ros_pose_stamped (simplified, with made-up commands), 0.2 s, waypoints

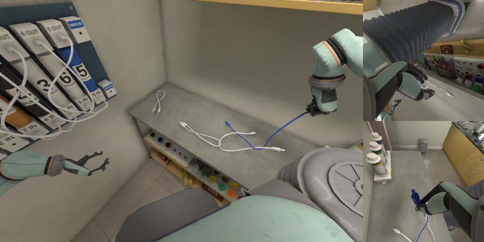R 210 -561 1198, 30 -42 -86, -91 14 -39, 0, tips 13 34 105, 14 45 106, 6 38 53. L 379 196 1024, 59 -71 -39, 79 42 44, 25, tips 13 -20 105, 18 -58 105, 4 -59 105. Base. Head -20 48. Camera 78 -28 1492, 61 -23 -76, -34 -94 1
right_pose: {position: {x: 0.2105, y: -0.5607, z: 1.1977}, orientation: {x: 0.599, y: -0.755, z: 0.267, w: 0.012}}
right_gripper: {position: 0.0000}
right_thumb: {thumb_x: 0.0132, thumb_y: 0.0337, thumb_z: 0.1051}
right_index: {index_x: 0.0137, index_y: 0.0449, index_z: 0.1060}
right_middle: {middle_x: 0.0055, middle_y: 0.0378, middle_z: 0.0529}
left_pose: {position: {x: 0.3790, y: 0.1959, z: 1.0238}, orientation: {x: 0.530, y: 0.643, z: -0.103, w: 0.544}}
left_gripper: {position: 0.0252}
left_thumb: {thumb_x: 0.0126, thumb_y: -0.0205, thumb_z: 0.1046}
left_index: {index_x: 0.0177, index_y: -0.0581, index_z: 0.1048}
left_middle: {middle_x: 0.0036, middle_y: -0.0586, middle_z: 0.1051}
base: {forward: 0.0000, left: 0.0000, turn_left: 0.000}
head: {pan: -0.350, tilt: 0.836}

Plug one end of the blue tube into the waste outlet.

right_pose: {position: {x: 0.2146, y: -0.5417, z: 1.2093}, orientation: {x: 0.599, y: -0.747, z: 0.288, w: -0.020}}
right_thumb: {thumb_x: 0.0159, thumb_y: 0.0623, thumb_z: 0.0908}
right_index: {index_x: 0.0198, index_y: 0.0153, index_z: 0.0897}
right_middle: {middle_x: 0.0055, middle_y: 0.0378, middle_z: 0.0524}
left_pose: {position: {x: 0.3791, y: 0.1958, z: 1.0238}, orientation: {x: 0.530, y: 0.643, z: -0.103, w: 0.544}}
left_gripper: {position: 0.0254}
left_thumb: {thumb_x: 0.0124, thumb_y: -0.0200, thumb_z: 0.1039}
left_index: {index_x: 0.0178, index_y: -0.0584, index_z: 0.1044}
base: {forward: 0.0001, left: 0.0001, turn_left: 0.000}
